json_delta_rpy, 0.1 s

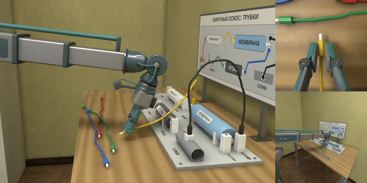R 361 -593 887, -28 29 -92, 71 70 0, 13. Base. Camera -339 -1092 1209, 81 54 -22, 55 -83 1

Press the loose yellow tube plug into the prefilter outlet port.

{"arm": {"position": {"x": 21.0, "y": -1.1, "z": 9.2}, "rotation": {"roll": -2.8, "pitch": -2.9, "yaw": 1.1}, "grip": 0.00}}
